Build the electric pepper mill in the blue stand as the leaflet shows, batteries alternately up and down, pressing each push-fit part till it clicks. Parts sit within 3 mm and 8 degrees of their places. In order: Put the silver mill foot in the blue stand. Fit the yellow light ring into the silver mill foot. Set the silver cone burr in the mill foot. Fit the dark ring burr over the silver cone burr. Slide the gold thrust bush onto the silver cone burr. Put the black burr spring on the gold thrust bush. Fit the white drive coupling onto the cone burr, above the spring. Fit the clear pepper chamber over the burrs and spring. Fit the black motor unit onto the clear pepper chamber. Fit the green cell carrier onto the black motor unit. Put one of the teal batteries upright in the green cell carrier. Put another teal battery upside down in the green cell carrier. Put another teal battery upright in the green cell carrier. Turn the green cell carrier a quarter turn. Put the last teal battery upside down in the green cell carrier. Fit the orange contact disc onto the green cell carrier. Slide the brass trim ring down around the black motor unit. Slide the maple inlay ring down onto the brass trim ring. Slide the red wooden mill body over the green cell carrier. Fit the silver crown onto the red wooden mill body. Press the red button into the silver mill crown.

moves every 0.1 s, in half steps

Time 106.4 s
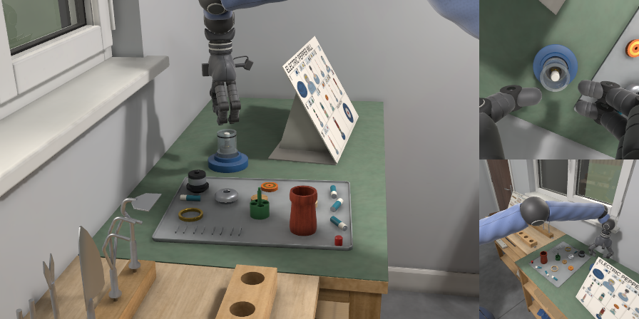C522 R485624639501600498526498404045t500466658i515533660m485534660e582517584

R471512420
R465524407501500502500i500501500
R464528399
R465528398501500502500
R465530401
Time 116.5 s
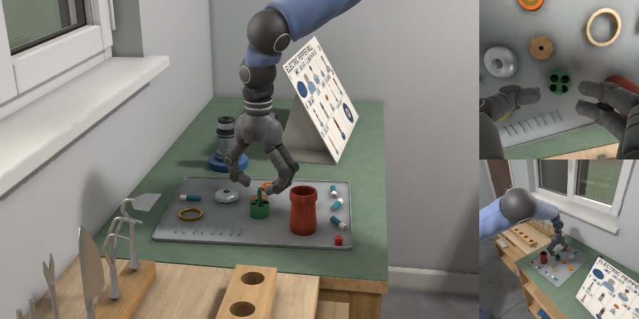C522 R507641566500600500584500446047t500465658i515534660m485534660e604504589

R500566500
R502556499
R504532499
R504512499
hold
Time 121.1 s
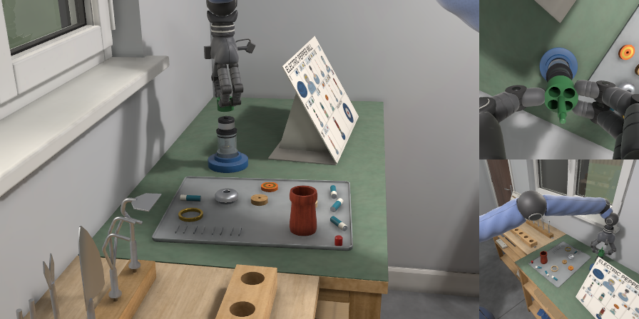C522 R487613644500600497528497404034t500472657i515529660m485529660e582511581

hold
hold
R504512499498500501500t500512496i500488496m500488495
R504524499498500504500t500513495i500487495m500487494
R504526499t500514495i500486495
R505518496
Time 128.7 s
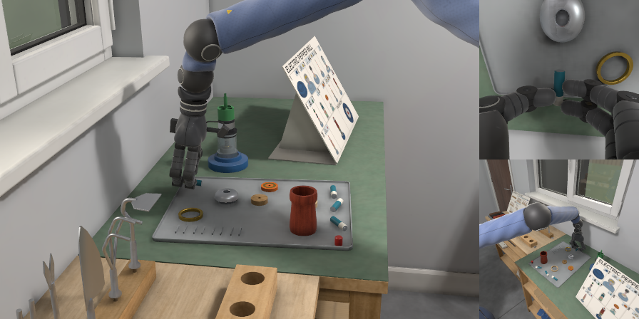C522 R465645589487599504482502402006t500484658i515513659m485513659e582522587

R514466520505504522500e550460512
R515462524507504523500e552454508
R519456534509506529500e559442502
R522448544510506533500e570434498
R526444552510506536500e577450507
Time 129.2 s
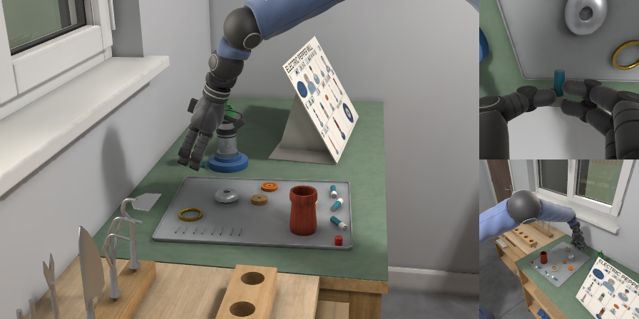C522 R468634599463592514476505403006t500484658i515513659m485513659e600505588

R526442554511506538500
R526444554511506538500
R524446553511506538500
R523446551513506536500
R523444554513508536500
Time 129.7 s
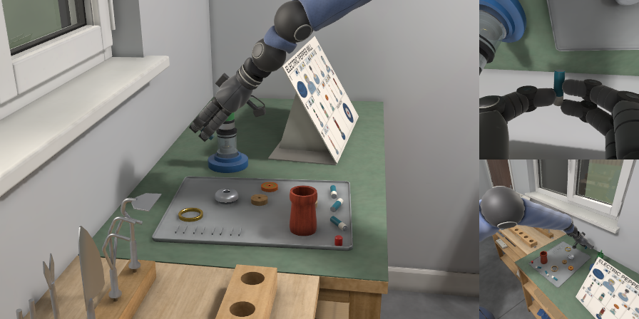C522 R474619614436572526469506405006t500484658i515513659m485513659e623498593

R524446553513508536500e561506519
R524446553511506538500e555510518
R522446553511506538500
R523448554513506536500
R523448554513506536500
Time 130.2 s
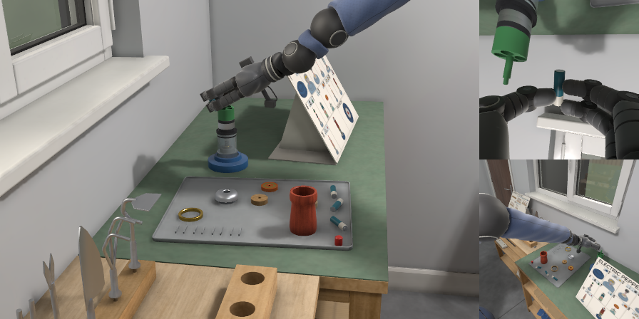C522 R479605629418544537461504408006t500484658i515513659m485513659e640500597

R522450553513506539500
R518456548513506539500
R515464542513506536500
R513474536513506534500
R512488532510506531500
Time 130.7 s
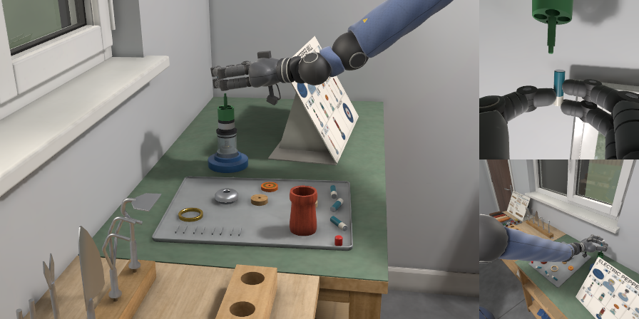C522 R483594641411514544455500411006t500484658i515513659m485513659e647509603

R507506520508504522500
R502520506506502513500
R499516498
hold
hold
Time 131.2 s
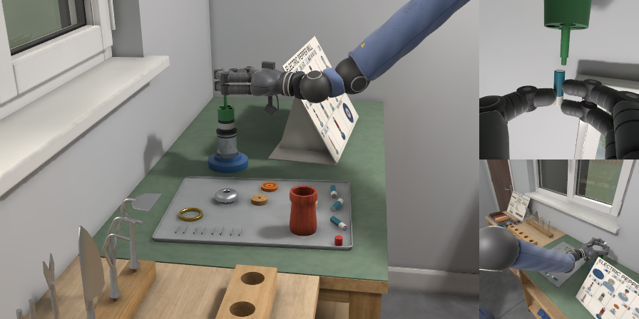C522 R484596645412500547453498412006t500484658i515513659m485513659e643517607

hold
hold
hold
R500498497
R497498497
hold
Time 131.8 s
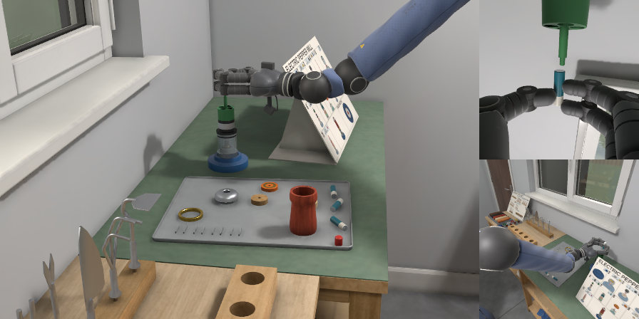C522 R484597645412500547453498412006t500484658i515513659m485513659e642517607

hold
hold
R502506496
R502520496
R500534497
R500540497
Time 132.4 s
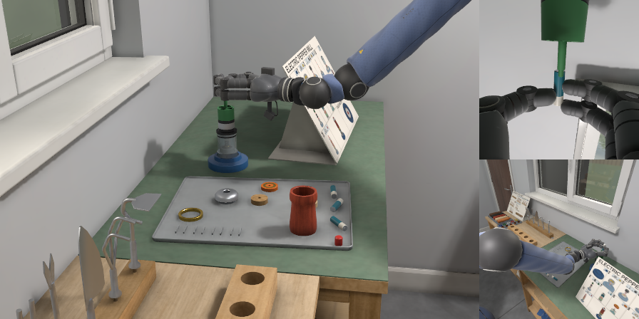C522 R484600645412500547453498412006t500484658i515513659m485513659e640519608

R502534499
R502524499
R500510497
hold
hold
hold
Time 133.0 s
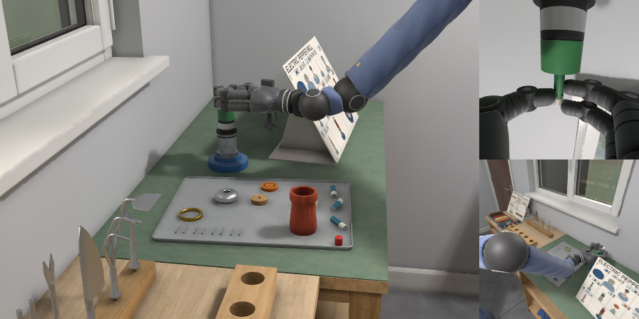C522 R484607645412500547453498412006t500484658i515513659m485513659e636523609

R502498499
hold
R502498499502500499500
R502500499
R500502497
R500504497
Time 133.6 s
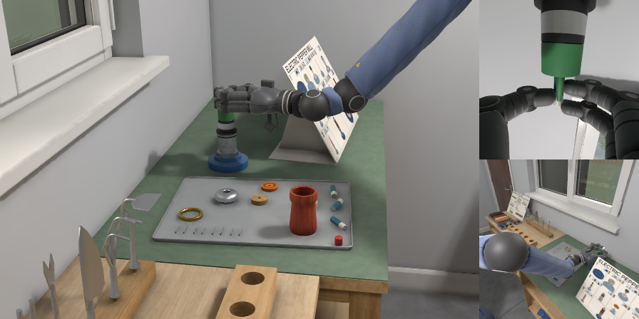C522 R484608645412500547453499412006t500484658i515513659m485513659e636523609

hold
hold
hold
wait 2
R504496499
hold
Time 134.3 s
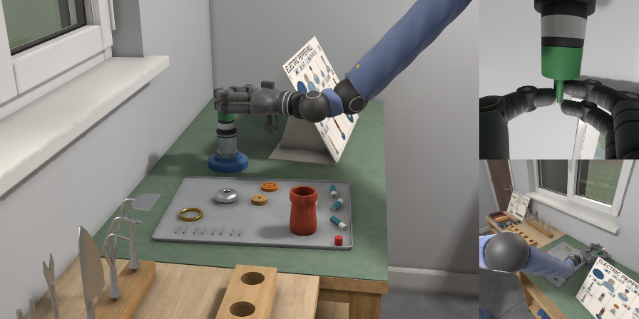C522 R484609645412500547453499412006t500484658i515513659m485513659e636523609

hold
hold
R500500497
R500502497
R500506497
R502506499
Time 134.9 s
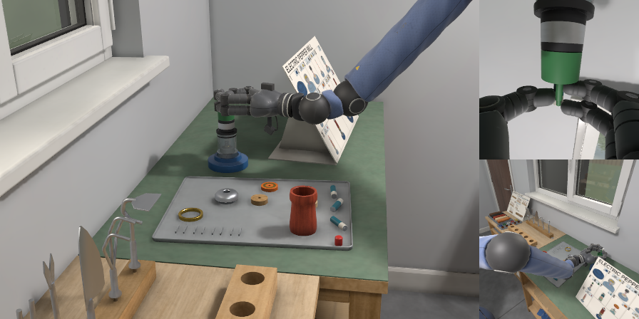C522 R484610645412500547453499412006t500484658i515513659m485513659e635524609

R502502499
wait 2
Rt500502499i500497499m500498499
R502494499t500501500i500499500m500499500
Rt500498500i500502500m500502500
R505494496t500497500i500503500m500503500
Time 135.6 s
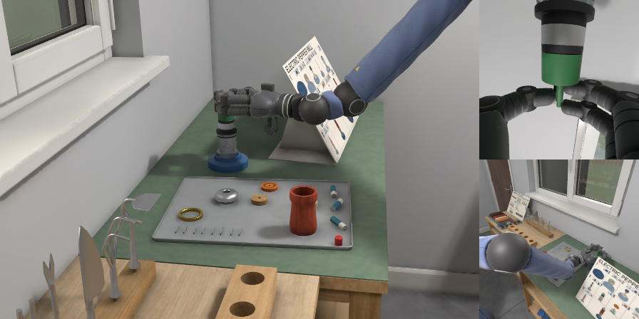C522 R484610645412500547453499412007t500484659i515514660m485514660e635524609

R516494491t500496500i500505500m500505500
R531490484499500498500
R547486472497502497500t500498500i500503500m500503500
R558482463493504495500t500497500i500504500m500503500e531464487
R550486457488506492500t500496500i500504500m500504500
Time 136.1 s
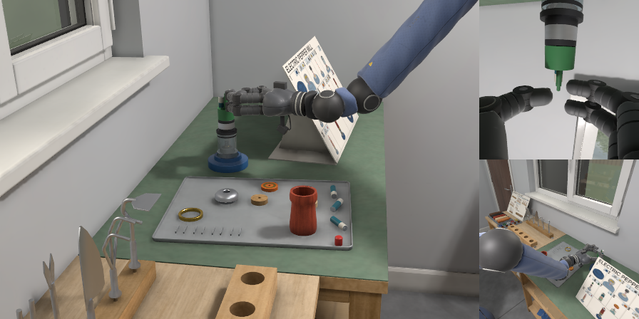C522 R493608639412503548452498412017t500480658i515519660m485519660e642517607

R535490454484508490500t500497500
R526494454480510486500e522448476
R523494454477512483500e521444472
R522492449477514483500e526458478
R524494448477512483500e523472483
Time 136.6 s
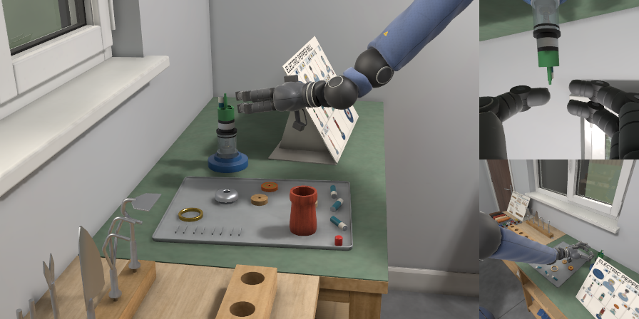C522 R501607627419522555442489419023t500477658i515522660m485522660e651504601

R527496448476512481500e513472484
R530498446473514481500e498472483
R533502443472516479500e486470480
R535508446472516479500e476468478
R538512452472516479500
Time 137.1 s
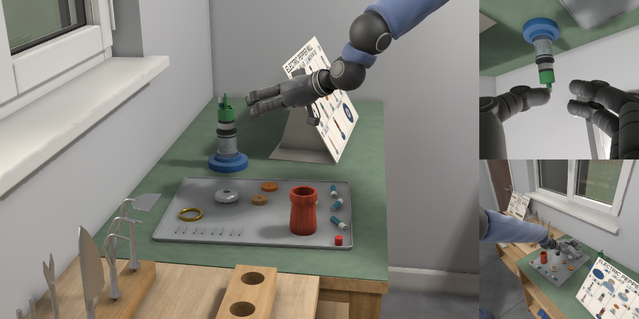C522 R510609612432548556430481431023t500477658i515522660m485522660e652495595

R542518454472516479500
R543520458472516479500
R540522463470516478500
R538524470470516478500
R539526475472516479500
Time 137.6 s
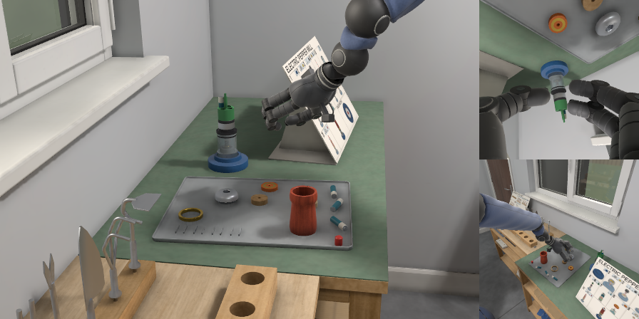C522 R521614603448570550419478446023t500477658i515522660m485522660e649489590

R542528475472514479500
R543532476472514479500
R544534481472514479500
R545538485472514479500
R548540485470516481500
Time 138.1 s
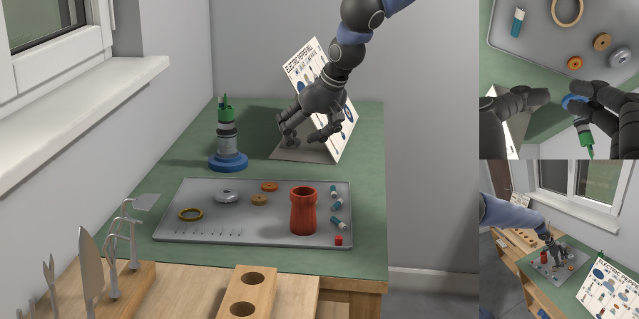C522 R535625596471589534408483465023t500477658i515522660m485522660e649489590

R546540487470516481500
R543540489472514479500
R539540490472514479500
R536538493470514481500
R534540494474512482500
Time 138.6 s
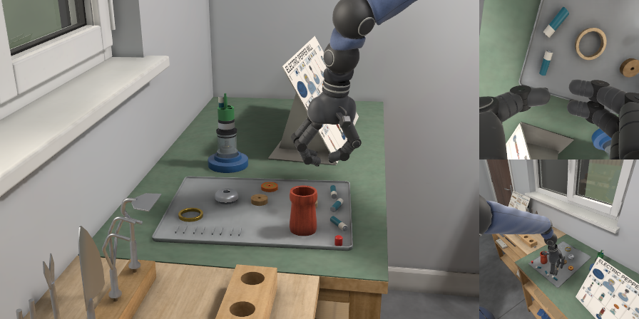C522 R547637593491599511402493482023t500477658i515522660m485522660e648494594

R532540494480510486500
R520536493487508490500
R510528497492504494500
R504514499
R502502499
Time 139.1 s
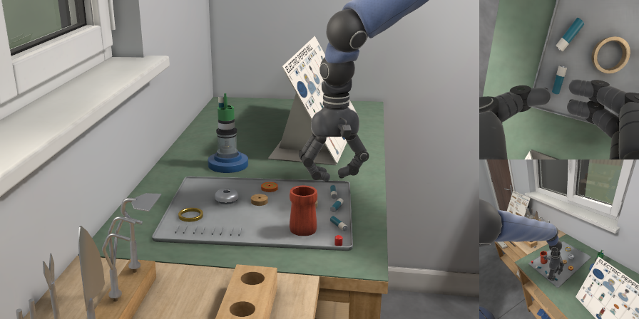C522 R552646592500600500401500488023t500477658i515522660m485522660e645499598

hold
hold
R502506499500510500500t500502500
R500518497500518500500t500504499i500498499m500498499
R500528497500518500500t500501500i500498500m500498500
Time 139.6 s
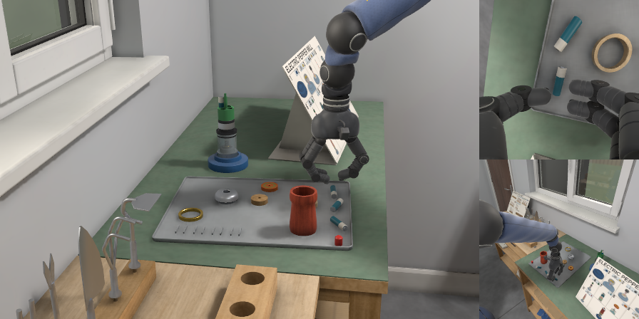C522 R552648592500600500400500495021t500478658i515522660m485522660e644501599

R500532497500514500500t500501500i500499500m500499500
R502530499t500502499i500498499m500498499
R502524499t500499501i500500501m500500501
R502510499
Ri500500501m500500501
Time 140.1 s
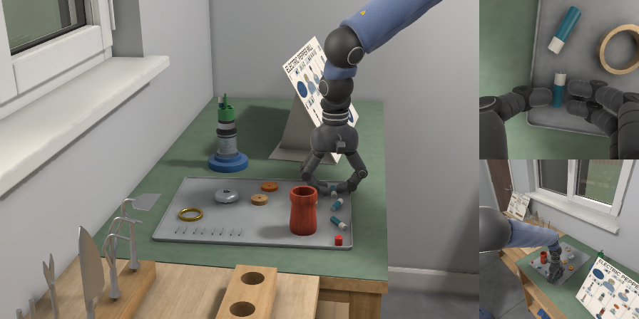C522 R552655592500600500400500501018t500479658i515520660m485520660e642505601

R502498499
Rt500505500i500495500m500495500
Ri500495500m500495500
Rt500505500i500495500m500495500
Rt500504500i500495500m500495500
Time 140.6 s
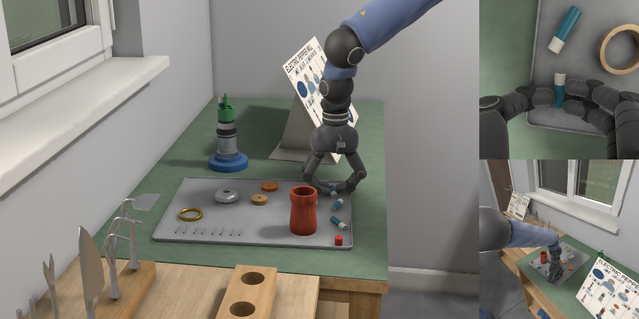C522 R552656592500600500400500501010t500483659i515516661m485516660e642505601

Rt500499500i500495500m500495500
Rt500500499i500499499m500499499
Rt500502497i500498498m500498498
Rt500506496i500497497m500497497
hold
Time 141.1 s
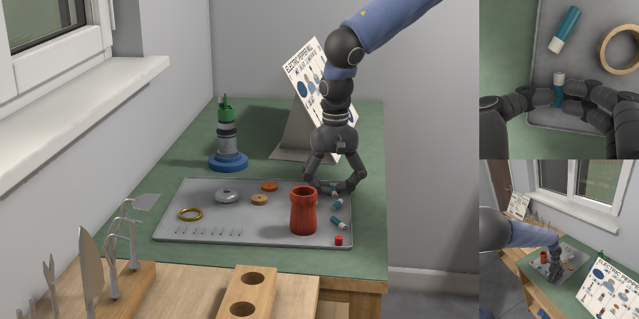C522 R552656592500600500400500501008t500483657i515514660m485514659e642505601

Rt500506498i500496498m500496498
Rt500505498
hold
Ri500495498m500495498
R502488499
R502472499
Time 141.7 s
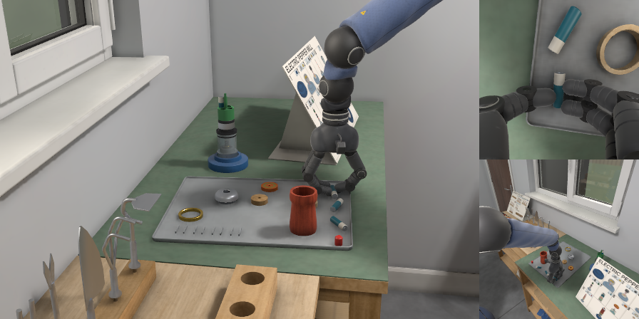C522 R552655592500600500400500501007t500484658i515514660m485514659e642505601

R500456497
R499448498501500502500
R490452506508498503500
R475462517517494504500e481478484
R461466525525492508500
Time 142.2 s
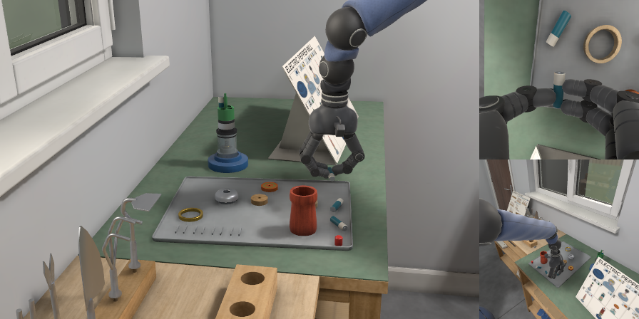C522 R550644593498600504400498500007t500484658i515513660m485514659e644499597

R452464530530490511500
R451462532533490511500
R451462532535490513500
R451462532536490511500
R449460533536488511500
